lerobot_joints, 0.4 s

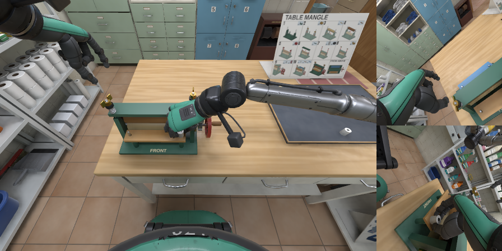R joints 82 45 -86 123 82 -48 -36, 387 26 111, 31 12 -94, -26 96 3, 14, tips 15 30 124, 23 59 125, 6 59 125, -10 43 56, -22 42 51. L joints 61 65 -28 129 68 -96 42, 450 238 279, 0 0 -100, -100 9 0, 24, tips 22 -28 125, 21 -99 125, 5 -36 72, -9 -33 67, -19 -33 62. Torso joints 241. Base. Head 0 46. Camera 134 0 484, 60 0 -80, 0 -100 0
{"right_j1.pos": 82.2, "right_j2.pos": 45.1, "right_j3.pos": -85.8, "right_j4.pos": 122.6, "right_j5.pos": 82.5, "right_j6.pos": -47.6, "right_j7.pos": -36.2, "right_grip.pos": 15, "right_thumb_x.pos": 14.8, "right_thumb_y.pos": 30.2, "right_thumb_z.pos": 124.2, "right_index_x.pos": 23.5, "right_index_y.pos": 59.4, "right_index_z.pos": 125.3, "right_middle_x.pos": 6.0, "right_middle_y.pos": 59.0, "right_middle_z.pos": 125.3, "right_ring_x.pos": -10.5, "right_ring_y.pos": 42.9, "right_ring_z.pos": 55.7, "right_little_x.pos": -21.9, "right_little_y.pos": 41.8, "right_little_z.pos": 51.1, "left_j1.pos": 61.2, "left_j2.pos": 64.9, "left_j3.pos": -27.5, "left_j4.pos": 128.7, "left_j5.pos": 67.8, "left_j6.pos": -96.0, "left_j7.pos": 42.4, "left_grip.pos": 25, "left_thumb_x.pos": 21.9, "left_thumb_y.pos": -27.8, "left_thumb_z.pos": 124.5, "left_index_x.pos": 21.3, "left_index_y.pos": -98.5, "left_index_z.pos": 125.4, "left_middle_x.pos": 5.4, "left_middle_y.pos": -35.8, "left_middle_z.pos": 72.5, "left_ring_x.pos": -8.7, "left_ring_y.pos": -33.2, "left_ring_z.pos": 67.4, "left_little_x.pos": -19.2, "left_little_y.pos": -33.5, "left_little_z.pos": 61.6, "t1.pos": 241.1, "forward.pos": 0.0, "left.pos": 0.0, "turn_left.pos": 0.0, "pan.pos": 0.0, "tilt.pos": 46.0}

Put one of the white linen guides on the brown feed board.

{"right_j1.pos": 82.2, "right_j2.pos": 45.1, "right_j3.pos": -85.8, "right_j4.pos": 122.6, "right_j5.pos": 82.5, "right_j6.pos": -47.6, "right_j7.pos": -36.2, "right_grip.pos": 15, "right_thumb_x.pos": 14.8, "right_thumb_y.pos": 29.0, "right_thumb_z.pos": 124.3, "right_index_x.pos": 23.5, "right_index_y.pos": 60.5, "right_index_z.pos": 125.3, "right_middle_x.pos": 6.0, "right_middle_y.pos": 60.1, "right_middle_z.pos": 125.4, "right_ring_x.pos": -10.7, "right_ring_y.pos": 43.2, "right_ring_z.pos": 55.5, "right_little_x.pos": -21.3, "right_little_y.pos": 41.5, "right_little_z.pos": 51.3, "left_j1.pos": 61.2, "left_j2.pos": 64.9, "left_j3.pos": -27.5, "left_j4.pos": 128.6, "left_j5.pos": 67.8, "left_j6.pos": -95.9, "left_j7.pos": 42.4, "left_grip.pos": 25, "left_thumb_x.pos": 22.5, "left_thumb_y.pos": -27.5, "left_thumb_z.pos": 124.1, "left_index_x.pos": 21.2, "left_index_y.pos": -99.0, "left_index_z.pos": 125.5, "left_middle_x.pos": 5.4, "left_middle_y.pos": -35.7, "left_middle_z.pos": 72.4, "left_ring_x.pos": -9.0, "left_ring_y.pos": -33.6, "left_ring_z.pos": 66.6, "left_little_x.pos": -18.4, "left_little_y.pos": -33.5, "left_little_z.pos": 61.8, "t1.pos": 241.2, "forward.pos": 0.0, "left.pos": -0.1, "turn_left.pos": 0.0, "pan.pos": 0.0, "tilt.pos": 46.0}
